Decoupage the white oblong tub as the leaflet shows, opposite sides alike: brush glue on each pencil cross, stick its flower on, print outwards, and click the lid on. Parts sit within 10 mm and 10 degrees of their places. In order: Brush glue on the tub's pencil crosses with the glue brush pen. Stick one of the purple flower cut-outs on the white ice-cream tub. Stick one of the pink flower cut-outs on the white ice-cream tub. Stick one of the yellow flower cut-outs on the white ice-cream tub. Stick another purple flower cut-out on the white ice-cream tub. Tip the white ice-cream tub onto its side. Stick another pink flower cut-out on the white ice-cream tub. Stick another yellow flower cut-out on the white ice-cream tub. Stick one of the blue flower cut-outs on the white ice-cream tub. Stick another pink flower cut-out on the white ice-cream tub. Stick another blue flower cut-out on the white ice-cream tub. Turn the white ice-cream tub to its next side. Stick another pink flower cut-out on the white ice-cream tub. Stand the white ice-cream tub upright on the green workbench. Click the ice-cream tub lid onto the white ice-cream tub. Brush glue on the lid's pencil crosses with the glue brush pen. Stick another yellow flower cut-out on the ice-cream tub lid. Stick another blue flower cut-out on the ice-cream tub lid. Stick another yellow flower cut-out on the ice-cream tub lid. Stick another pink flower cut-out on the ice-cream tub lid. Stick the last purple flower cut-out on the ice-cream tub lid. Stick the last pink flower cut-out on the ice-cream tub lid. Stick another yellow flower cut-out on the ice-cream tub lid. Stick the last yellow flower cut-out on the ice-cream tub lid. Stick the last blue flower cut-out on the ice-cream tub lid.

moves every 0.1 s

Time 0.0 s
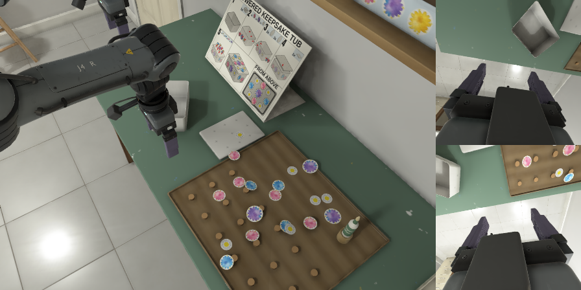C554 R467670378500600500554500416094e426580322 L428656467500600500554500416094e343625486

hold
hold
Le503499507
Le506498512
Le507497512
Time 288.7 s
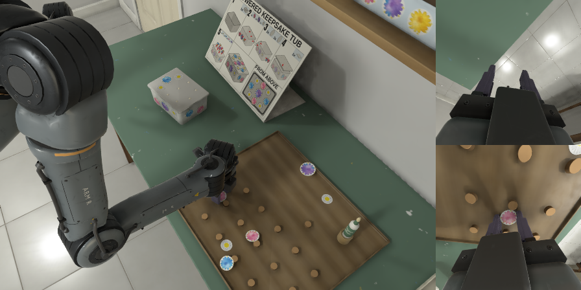C554 R503730371500600500443500418035e443651310 L386696471500600501457501410055e336650406

R499494499500500500513
R499484499
R499477500
R500477500
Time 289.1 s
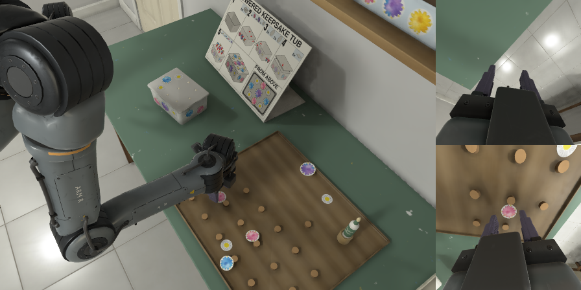C554 R502723370500600500443500418048e439651312 L386696471500600501457501410055e336650406

R500486500
hold
R500500500
hold
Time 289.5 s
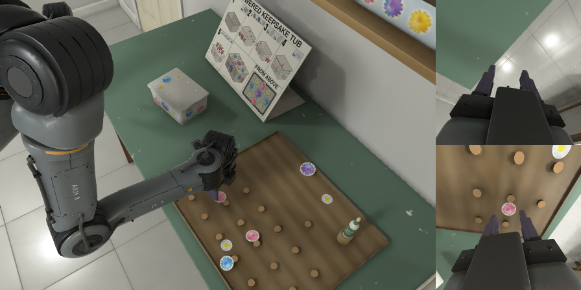C554 R502721370500600500443500418048e437651314 L386696471500600501457501410055e336650406

R500501498
R502509489498501499500
R502517482497501499500
R501516494500500500500e514500489
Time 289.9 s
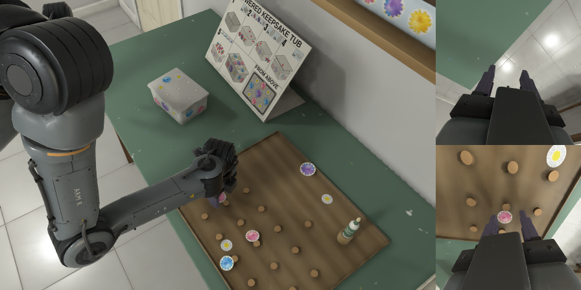C554 R503725366501600497442498419048e439650309 L386696471500600500457501410055e336650406

R499513512503499501500e511502502
R499512514503499501500e509502503
R499513505e509501498
R500509499e505500497
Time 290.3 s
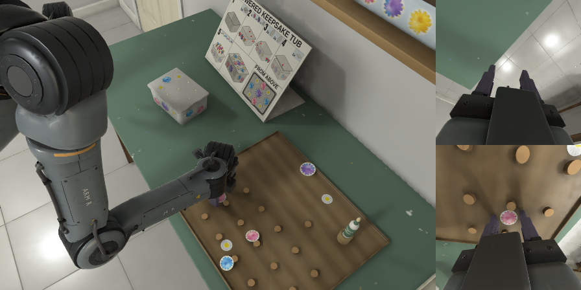C554 R502730370500600500443500418048e444651309 L386696471500600501457501410055e336650406

hold
hold
hold
R500503499500500500486
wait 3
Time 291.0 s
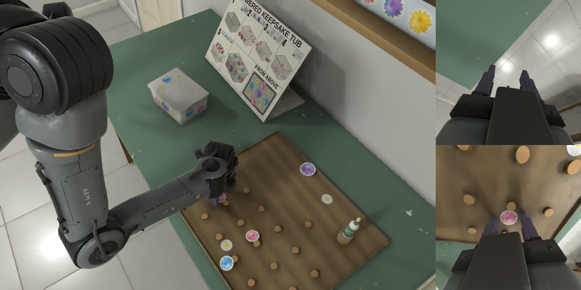C554 R503730370500600500443500418042e444651309 L386696471500600501457501410055e336650406

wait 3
R500503499500499500497
hold
hold
R500493499
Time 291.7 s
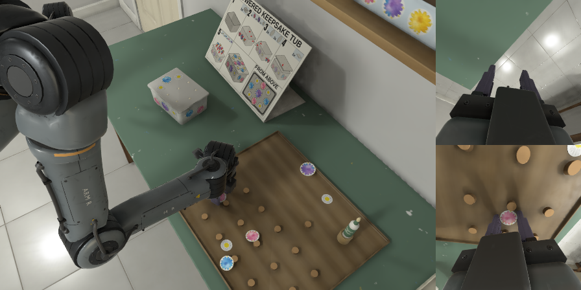C554 R503730370500600500443500418037e444651309 L386696471500600501457501410055e336650406

R499483502
R496476514500499500500
R492474529500498500500
R489478544500496500500
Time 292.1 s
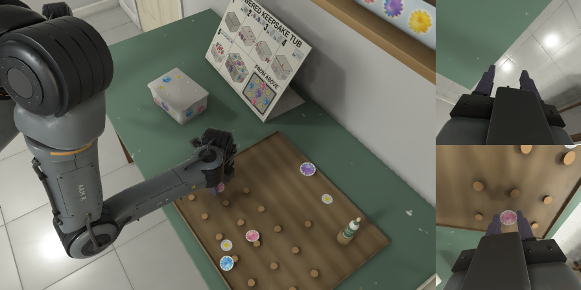C554 R501721376500600500444500417037e440652315 L386696471500600501457501410055e336650406

R486484553500495500500
R485487557500495500500
R485487558500495500500
R485487558500496500500
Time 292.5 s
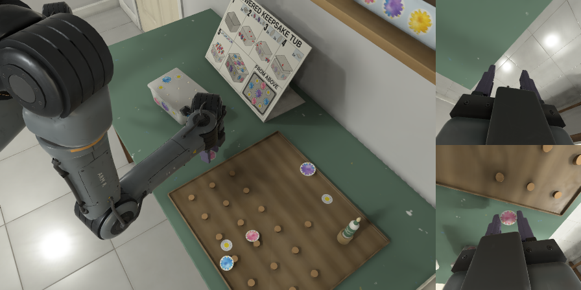C554 R494714401500600500451500413037e448654326 L386696471500600501457501410055e336650406

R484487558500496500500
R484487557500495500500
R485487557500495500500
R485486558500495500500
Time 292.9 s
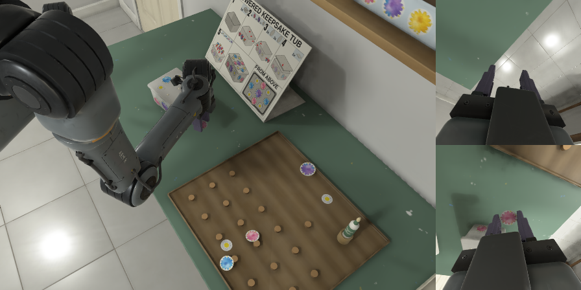C554 R488709424500600499456500410037e457654344 L386696471500600501457501410055e336650406

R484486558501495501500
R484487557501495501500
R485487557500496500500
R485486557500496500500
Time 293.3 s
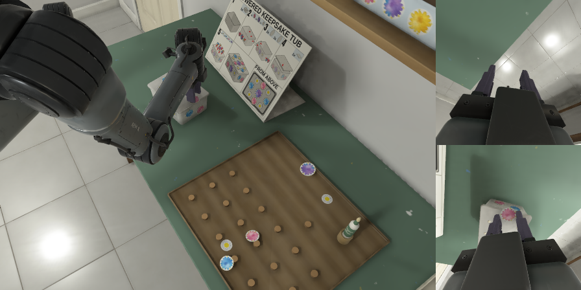C554 R480703453500600499464499407034e462647366 L386696471500600501457501410055e336650406

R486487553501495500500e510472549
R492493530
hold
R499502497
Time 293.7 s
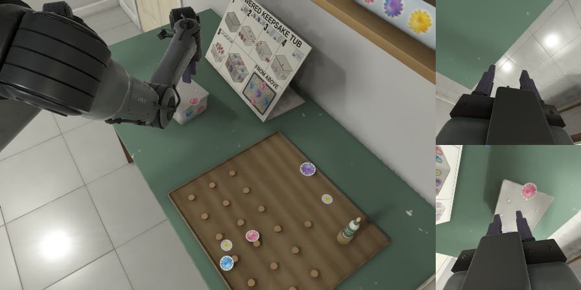C554 R477699467500600499468499405034e465639379 L386696471500600501457501410055e336650406

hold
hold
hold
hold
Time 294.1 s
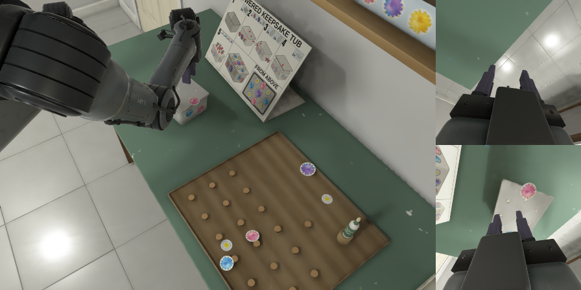C554 R477699467500600500468500405034e465639379 L386696471500600501457501410055e336650406

R501493490500513500514
R503487480501527501500
R504494471501534501500
R507503467499536500500
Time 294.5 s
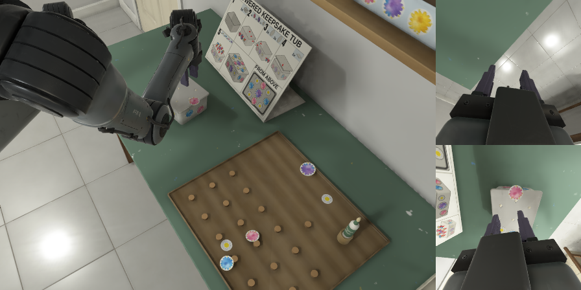C554 R478696459499600501438501421047e461645371 L386696471500600501457501410055e336650406

R507510474499530499500
R505514484499520499500
R503510493499510500500
R501503498500503500500
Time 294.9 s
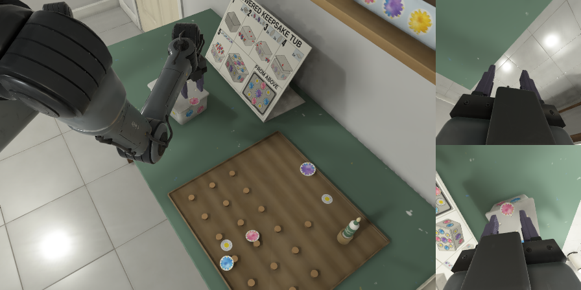C554 R480701451500600500416500446048e461648363 L386696471500600500457501410055e336650406

R500500500
hold
R500502500
R501510500
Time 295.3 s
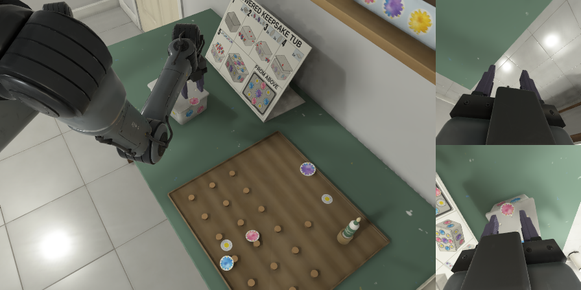C554 R480701451500600500416500446048e461648363 L386696471500600501457501410055e336650406

R501519500
R501520500
R501516500
R501512500
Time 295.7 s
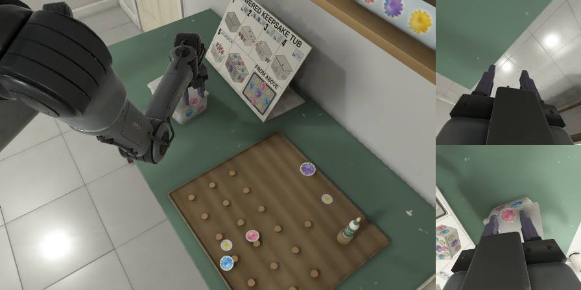C554 R480709451500600500416500446048e462648363 L386696471500600501457501410055e336650406

R501510500
hold
R500503500
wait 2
R500503500500500500486
hold
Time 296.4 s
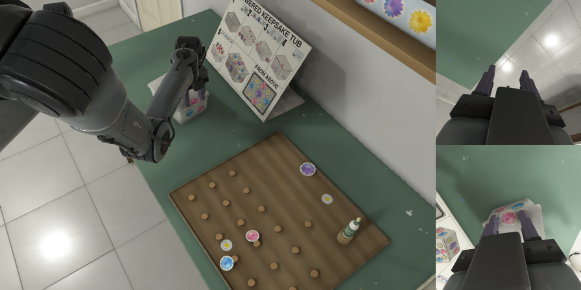C554 R481711451500600500416500446048e462648363 L386696471500600501457501410055e336650406

hold
R499503499
hold
hold
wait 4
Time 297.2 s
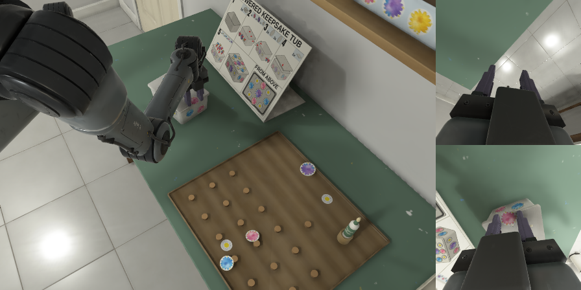C554 R481711451500600500416500446037e462648363 L386696471500600501457501410055e336650406

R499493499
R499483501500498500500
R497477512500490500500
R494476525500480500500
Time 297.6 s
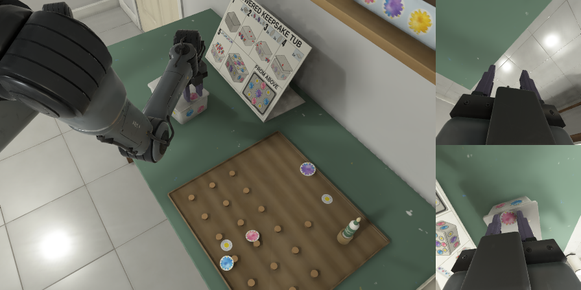C554 R480705453500600500420500440037e462647365 L386696471500600500457501410055e336650406

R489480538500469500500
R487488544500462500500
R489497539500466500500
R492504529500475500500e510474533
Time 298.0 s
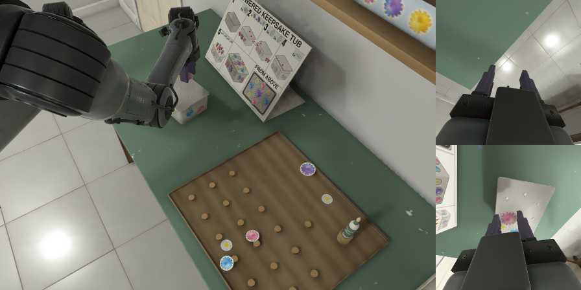C554 R475699471500600500459500409037e464637382 L386696471500600501457501410055e336650406

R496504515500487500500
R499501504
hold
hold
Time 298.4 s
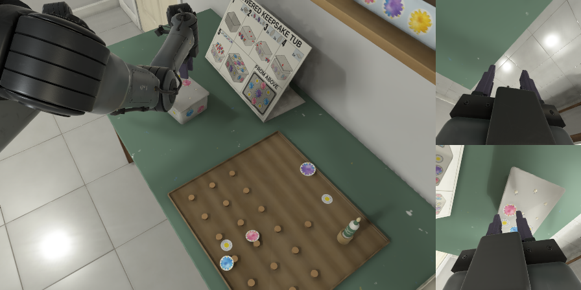C554 R474700474500600500470500405034e466633387 L386696471500600501457501410055e336650406

hold
R499495500500499500514
R498492499501497500500
R498499499501494500500
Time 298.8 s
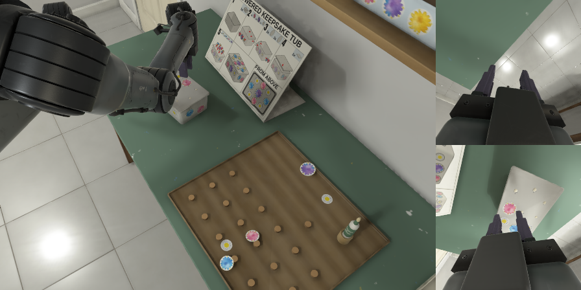C554 R473698474500600500472501404034e465634386 L386696471500600501457501410055e336650406

R498508498499493500500
R499507498499496500500
hold
hold
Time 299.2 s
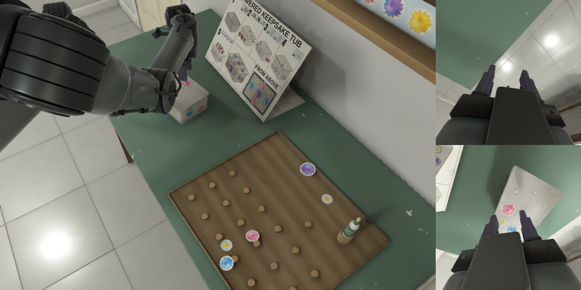C554 R473701474500600500478500402048e466634386 L386696471500600501457501410055e336650406

hold
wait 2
R500510501
R501520501
R501521500
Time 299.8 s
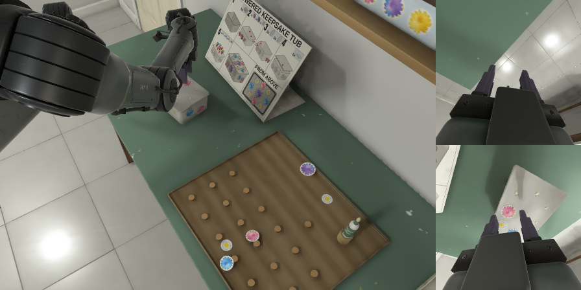C554 R473704474500600500478500402048e466633387 L386696471500600501457501410055e336650406

R500517500
R499513500
R500509500
R500505500
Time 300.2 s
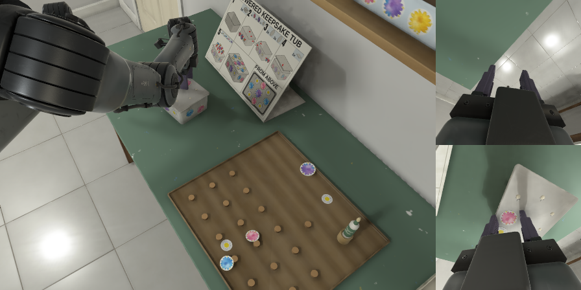C554 R473711474500600500478500402048e467631388 L386696471500600501457501410055e336650406

hold
hold
R500503499500499500486
hold
R499503499500500500500
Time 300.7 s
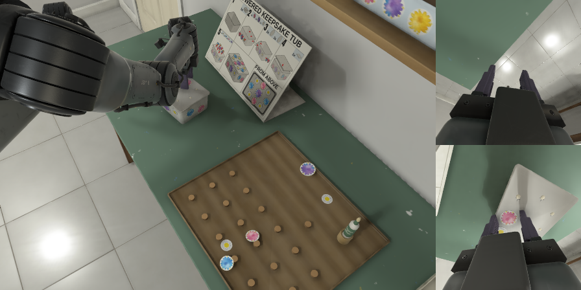C554 R473711474500600500479500402044e467631389 L386696471500600501457501410055e336650406

hold
hold
hold
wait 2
R499496498
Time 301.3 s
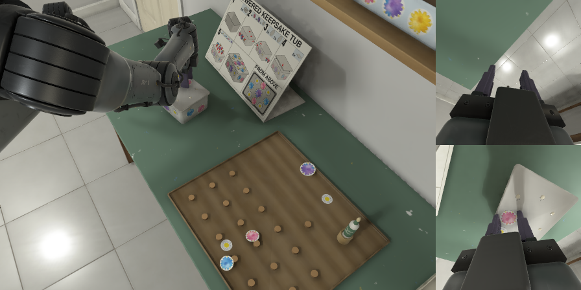C554 R473711474500600500479500402037e467631389 L386696471500600501457501410055e336650406

R500488498
R501479500500501500500
R502474502500502500500
R502481503500505500500
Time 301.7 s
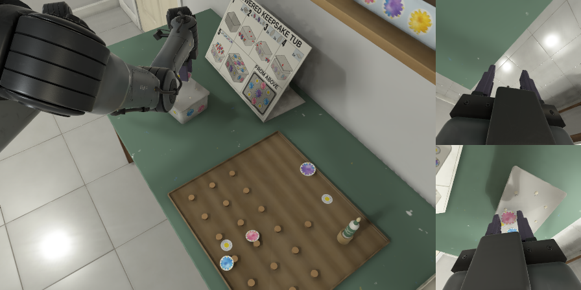C554 R474702474500600500476500403037e466633386 L386696471500600501457501410055e336650406

R503492503500508500500
R503497502
hold
hold
hold
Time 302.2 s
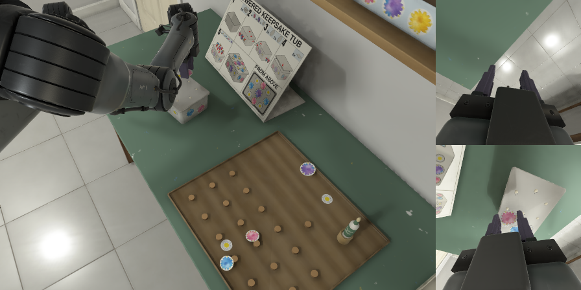C554 R474700475500600500471500404037e466633387 L386696471500600501457501410055e336650406

R500513501
R500525501
R501523501
R501515501
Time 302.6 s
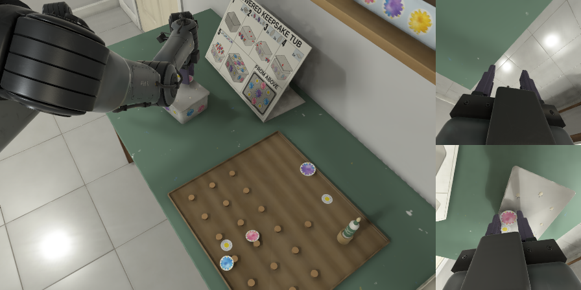C554 R475708475500600500471500404037e467631389 L386696471500600501457501410055e336650406

R500508500
hold
hold
hold
R500500500500501500521
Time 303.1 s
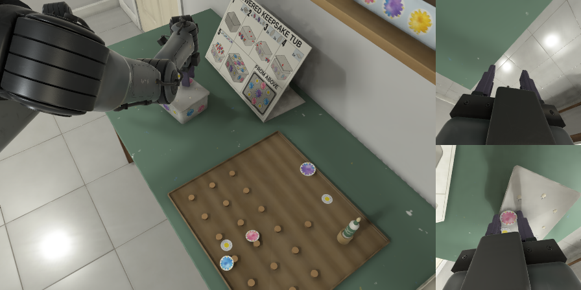C554 R474710475500600500471500404037e467630389 L386696471500600501457501410055e336650406

hold
hold
hold
hold
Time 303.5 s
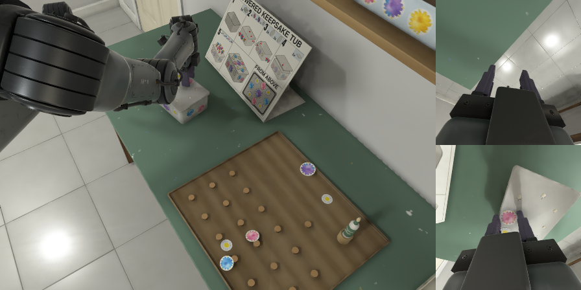C554 R474710475500600500470500405038e467630389 L386696471500600501457501410055e336650406

hold
hold
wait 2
R500499500
R497498492
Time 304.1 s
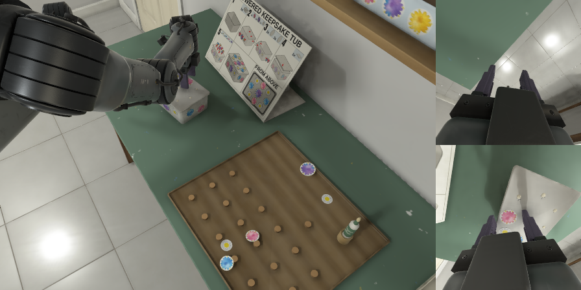C554 R474710475500600500470500405058e467630389 L386696471500600501457501410055e336650406

R493499477e497524473
R492503473
R496506485
R499505498
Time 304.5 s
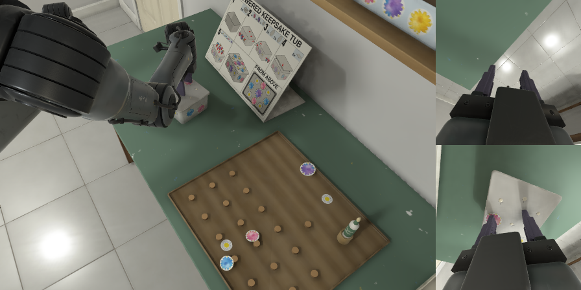C554 R472710467500600500470500405058e465638380 L386696471500600500457500410055e336650406

hold
R500500498
R500496498
R506489496498504501500
